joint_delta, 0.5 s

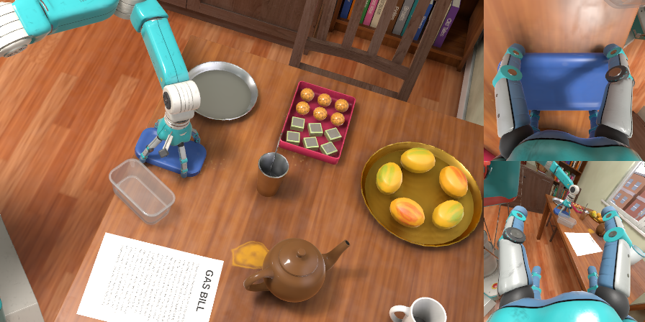R joints 51 25 -13 85 115 -88 55, 458 -61 265, -33 92 -19, 90 26 -34, 126, tips 0 -73 123, 72 0 123, 0 72 123, -72 0 123. L joints -29 82 17 106 -96 80 -85, 254 587 19, -5 -4 -100, 1 -100 4, 126, tips 0 75 121, 75 0 121, 0 -74 122, -74 0 122. Torso joints 371. Camera 1272 -6 1634, -46 37 -81, 47 87 13

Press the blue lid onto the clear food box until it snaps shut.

R500500500499500500500500 L513570578560571562489494t500475506i456500505m500544505r545500505
